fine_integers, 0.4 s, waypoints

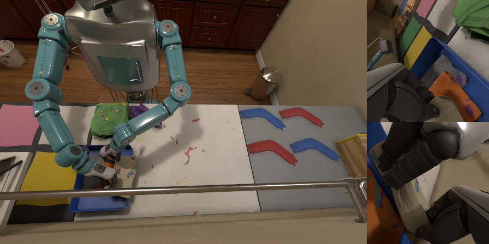R 695 -13 100, 49 4 -87, 7 99 8, 0, tips 16 36 124, 21 53 126, 5 48 126. L 582 -10 97, 29 11 -95, -11 99 8, 0, tips 14 -35 125, 21 -48 125, 5 -49 127. Base. Camera 782 239 905, -44 10 -89, 4 100 9
69542,-1303,9988,1273,26272,838,0,1622,3592,12416,2054,5281,12556,459,4812,12591,58170,-989,9678,-1453,28393,1410,0,1438,-3452,12481,2093,-4818,12496,498,-4925,12654,0,0,0

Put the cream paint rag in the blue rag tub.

69495,-5112,8217,1421,26230,1430,0,1928,7009,10694,1923,2934,11359,554,3564,11807,58067,-4923,7825,-1345,28394,2065,6,1920,-7130,10716,1819,-2493,11271,500,-3495,11797,0,-4,0
